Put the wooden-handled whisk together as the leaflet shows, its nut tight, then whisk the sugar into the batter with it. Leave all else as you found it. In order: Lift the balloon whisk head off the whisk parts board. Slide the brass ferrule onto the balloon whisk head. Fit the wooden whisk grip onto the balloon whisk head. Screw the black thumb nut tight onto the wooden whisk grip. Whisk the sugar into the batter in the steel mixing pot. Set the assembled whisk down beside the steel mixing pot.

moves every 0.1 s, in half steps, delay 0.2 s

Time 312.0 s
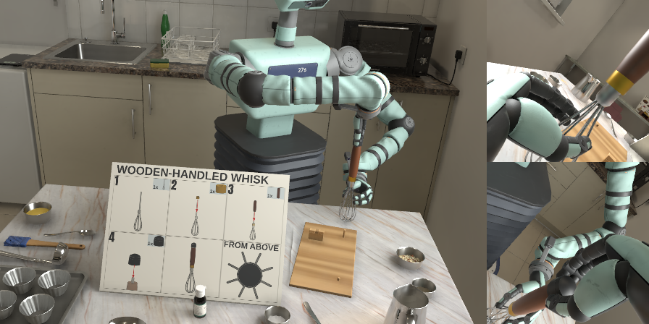C525 R588631573498600500538501592018t513523604i518554605m504555605e512595562 L590676573431505428428505569022t513480604i518447605m504444605e651654669

R500496504498594496500e446512494
R502496504498576496500
R502496504500544496500
hold
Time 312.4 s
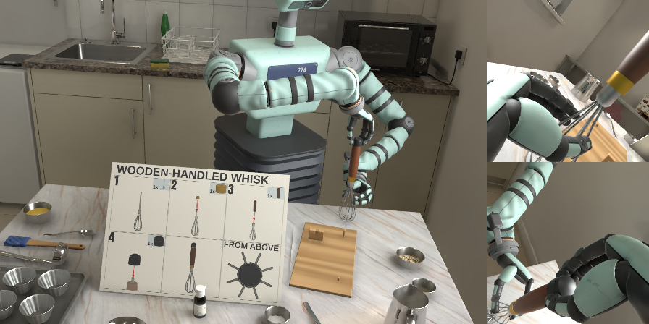C525 R588631573498600500592502538018t514523604i518554605m504555605e496598559 L590676573431505428428505569022t513480604i518447605m504444605e651654669

hold
hold
R498496502
hold
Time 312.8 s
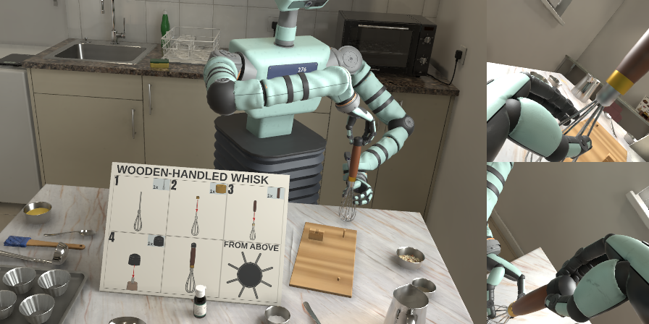C525 R589631573500600501598500519018t514523604i518554605m504555605e494598559 L590676573431505428428505569022t513480604i518447605m504444605e651654669

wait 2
Rt501512497i499491498
Rt501510498i499493498m500496499
hold
R498496504
R498496504498498500500t501506499i500497499m500498499
R498496502498494500500t500501500i501500500m500500499
R498496502498478500500t500499500i500501500m500501500
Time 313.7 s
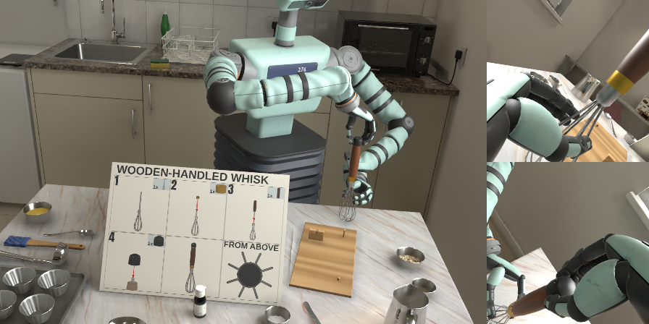C525 R588631573500600501598500520019t514522605i518554605m503554605e494598559 L590676573431505428428505569022t513480604i518447605m504444605e651654669

R498496502500454500500t500499500i500502500m500502500
R498496500500428500500t500498499i500502500m500503500
R498498498500404502500t500497500i500503500m500503500
R500498500500388502500t499493500i500508500m500507500
